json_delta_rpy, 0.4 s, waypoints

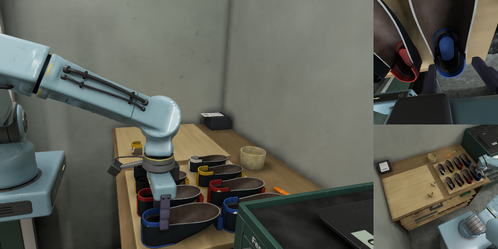R 450 -329 86, -2 -1 -100, -1 -100 1, 64. Camera 357 -820 416, 29 92 -28, 96 -29 3

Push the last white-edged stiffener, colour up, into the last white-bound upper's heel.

{"arm": {"position": {"x": -0.2, "y": 3.7, "z": 18.9}}}
